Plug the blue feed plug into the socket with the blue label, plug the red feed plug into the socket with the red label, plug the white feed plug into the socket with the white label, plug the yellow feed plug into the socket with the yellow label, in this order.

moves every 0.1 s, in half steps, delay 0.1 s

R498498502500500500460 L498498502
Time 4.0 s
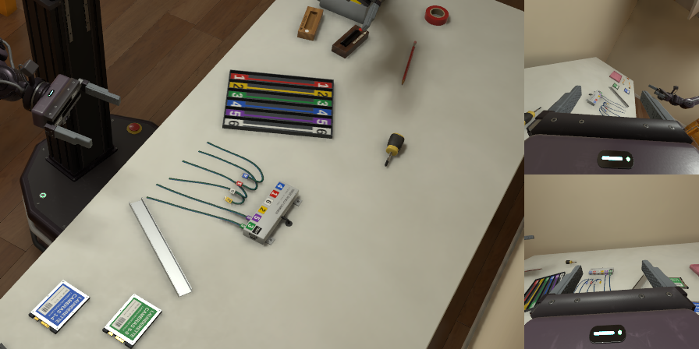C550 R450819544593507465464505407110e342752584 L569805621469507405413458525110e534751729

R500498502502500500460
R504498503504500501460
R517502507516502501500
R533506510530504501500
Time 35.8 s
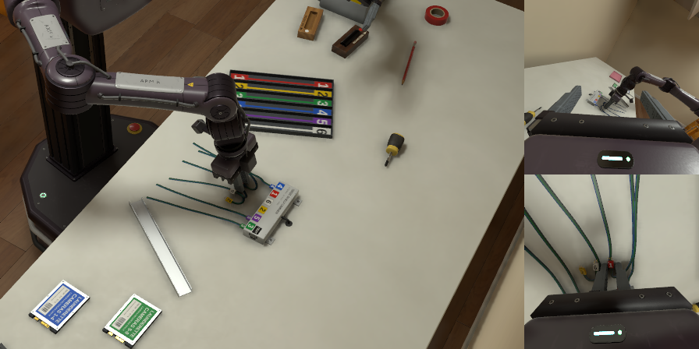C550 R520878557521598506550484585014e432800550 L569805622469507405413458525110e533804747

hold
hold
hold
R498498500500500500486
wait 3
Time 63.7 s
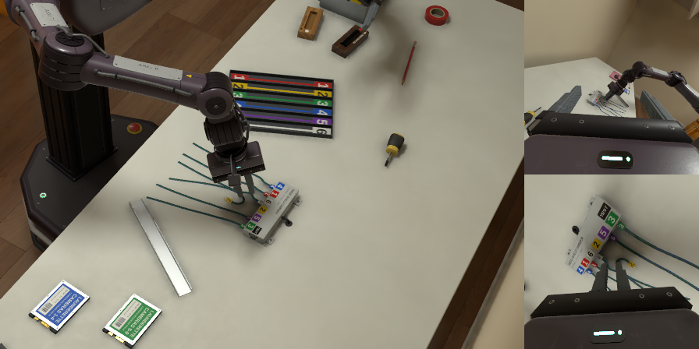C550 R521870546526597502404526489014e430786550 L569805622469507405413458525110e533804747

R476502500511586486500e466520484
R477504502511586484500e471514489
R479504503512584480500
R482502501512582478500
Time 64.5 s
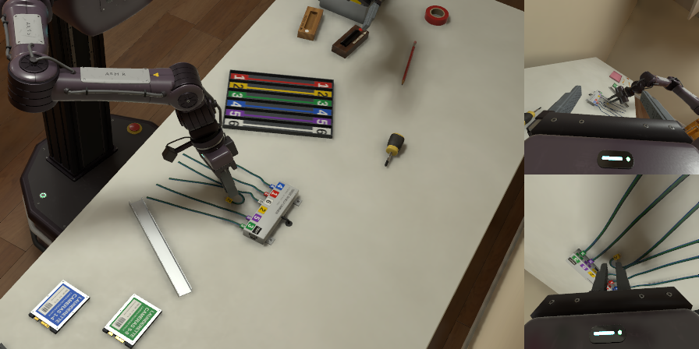C550 R514872546538589477467537587014e417795545 L569805622469507405413458525110e533805747

R498498500503508496500
hold
hold
R498500502
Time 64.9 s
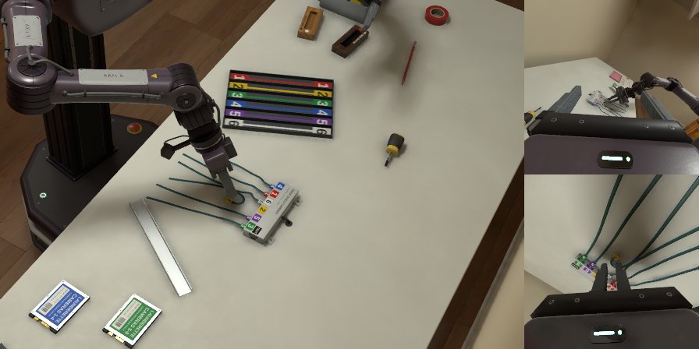C550 R514872546540588475477536590014e416796545 L569805622469507405413458525110e534805747

hold
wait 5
R498500500506506503500
R498500500511514506500
R498504498521524510500
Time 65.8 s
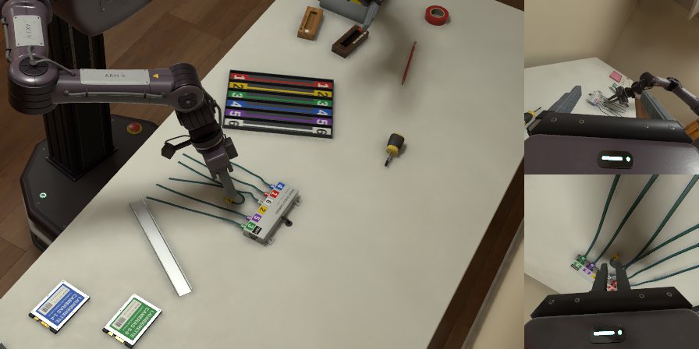C550 R514872546537590477479533592014e417796545 L569805622469507405413458525110e533805747

R498506498528532513500
R498506498531538518500e552498517
R496506499531540522500e561486523
R498506500528542523500e566472530
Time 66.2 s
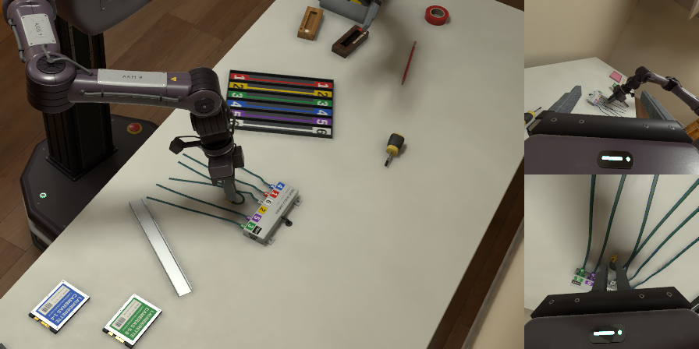C550 R514873545522597489501511599014e425796547 L569805621469507405413458525110e533804747

R498508500525542522500e571472537
R498506498522542524500e577482546
R496506497520540526500e586490557
R496506497515532521500e579498560
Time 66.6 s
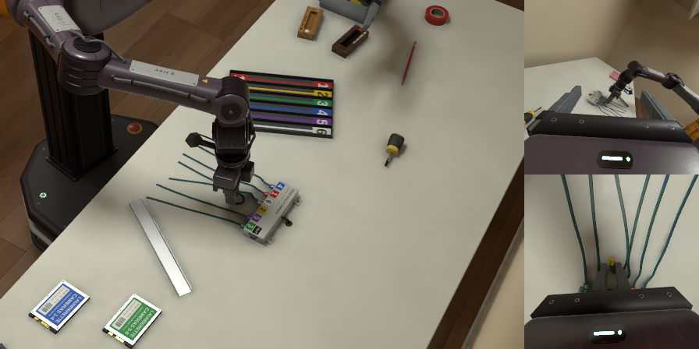C550 R514876545502600504533495594014e439790555 L569805622469507405413458525110e533804747

R498506500510524514500
R496508499505514507500e537512533
R494512501e519504519
R494508501e510504512
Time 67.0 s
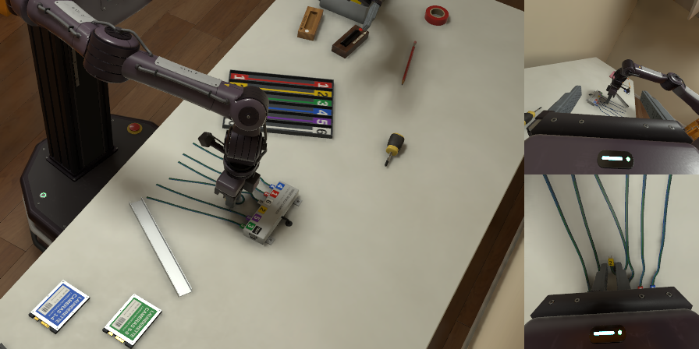C550 R515878545494599511547493588014e451791563 L569805622469507405413458525110e533804747

R495504503500500500500e507502505
hold
R496502501
hold
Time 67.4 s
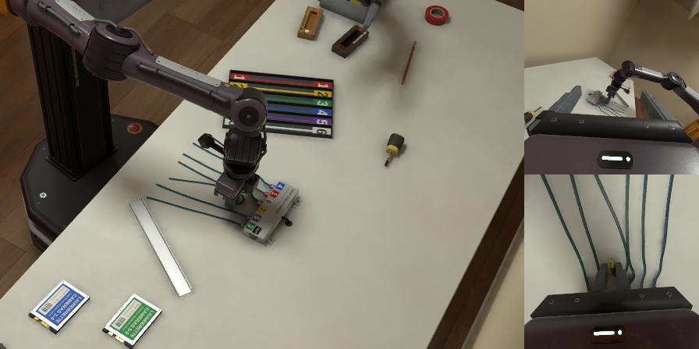C550 R515879545494599511547493588014e451790564 L569805622469507405413458525110e533804747

hold
hold
hold
hold
R496500501500500500486
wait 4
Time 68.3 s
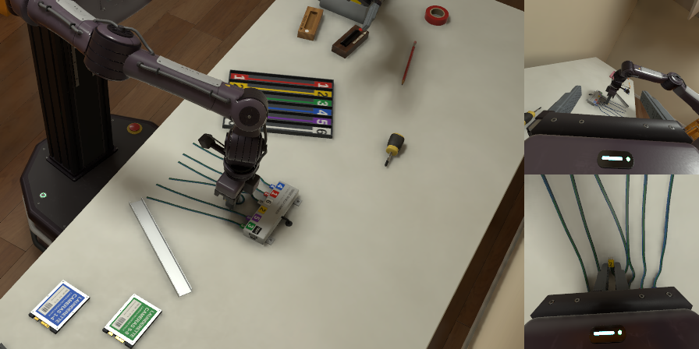C550 R515879545493599511547493588010e452790564 L569805622469507405413458525110e533804747

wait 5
R496496501
R496492501
R496488501500498500500e503486505
R494486501500496498500
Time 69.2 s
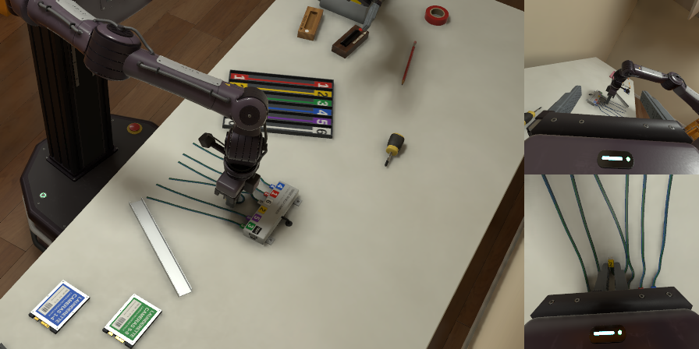C550 R515878545493599511547493588009e451790564 L569805622469507405413458525110e533804747

R494484501503484496500
R496484499505468493500
R498490500508446489500
R500494500511426484500
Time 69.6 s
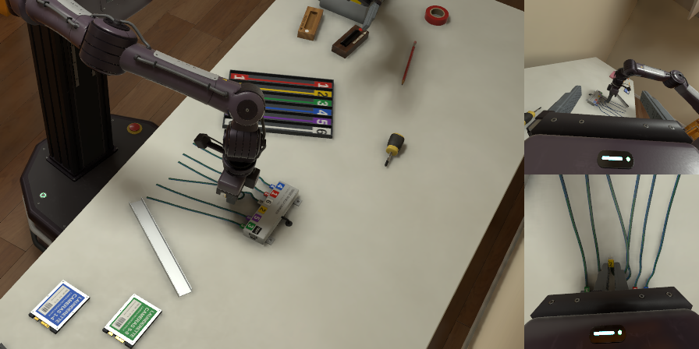C550 R515875545495599513530489595009e450786563 L569805622469507405413458525110e533804747

R500494498512416480500
R500496498512412476500
R503496496511410473500e498504498
R505496497507410473500e504514501
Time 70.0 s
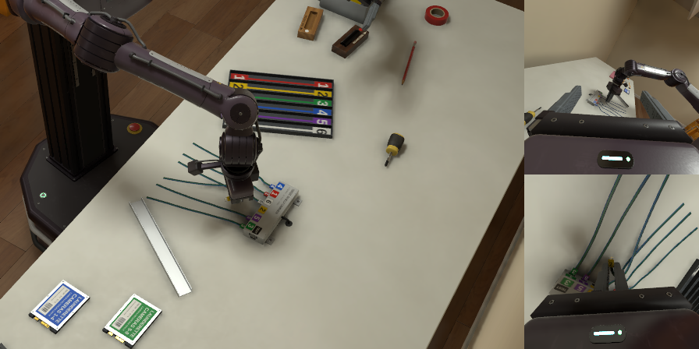C550 R516874544500598521464481591009e448783562 L569805622469507405413458525110e533804747

R507498497505410470500e506520501
R506498499505410468500
R505498497505410468500
R505496497504412466500e505506505
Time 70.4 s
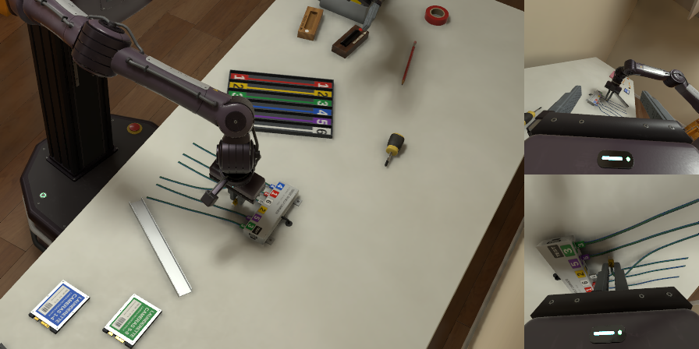C550 R518874544506596527411493545009e447785561 L569805621469507405413458525110e533804747

R507496497503412462500
R507498497501412462500e502510498
R507498497499414459500
R506498499499416459500
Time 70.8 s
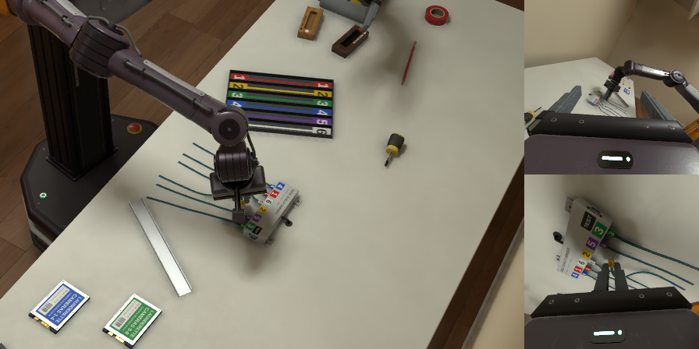C550 R520873543512593535404520480009e446785560 L569805622469507405413458525110e533804747

R504500499497420459500
R504504499497426461500e505520497
R503506496497444469500
R502510498498462477500
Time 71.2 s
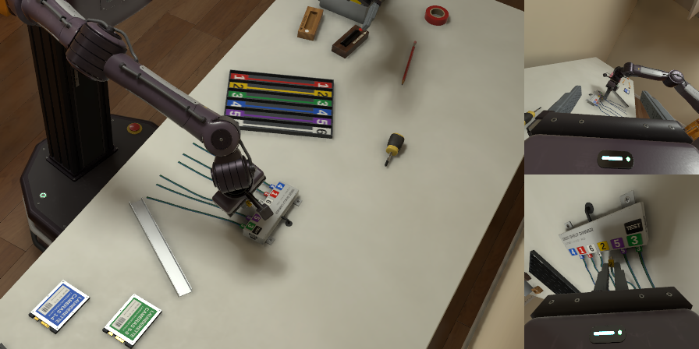C550 R522874542517590541441543432009e445785559 L569805622469507405413458525110e533804747

R500510500498480487500
R498510500
R498506500
R498504502500500500500
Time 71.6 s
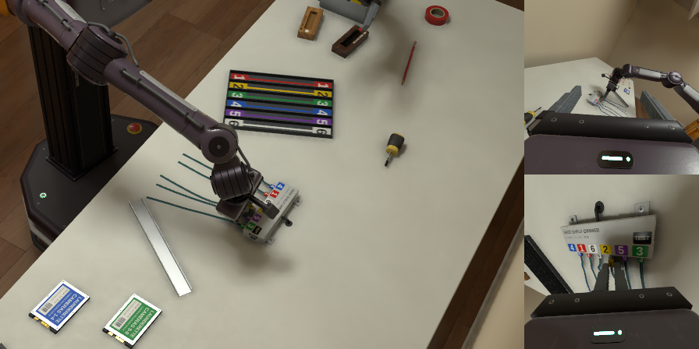C550 R523877542518589543453546424009e445788559 L569805622469507405413458525110e533804747

hold
hold
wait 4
R500498498502498498500
R505500497
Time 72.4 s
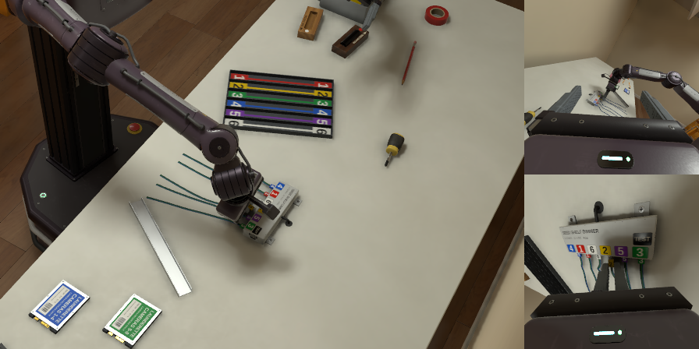C550 R523877542518589543453546424009e445788559 L569805622469507405413458525110e533804747

R505500497
R505500497498500498500
R505500495494500497500
R507500493490500496500
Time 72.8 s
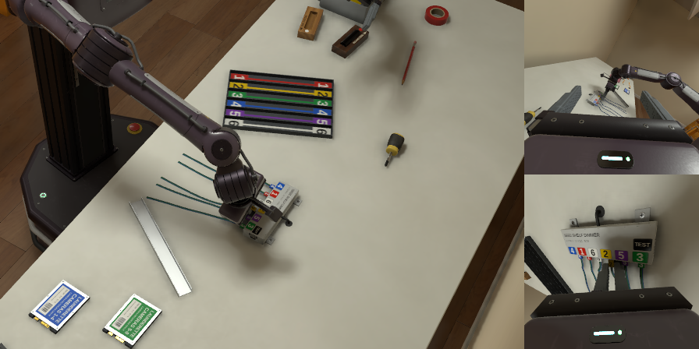C550 R524877541518588544455547424009e447790560 L569805622469507405413458525110e533804747

R510500492489500496500
R510500492487500494500
R507500493487500496500e502502500 L498500498
R507498493488502498500
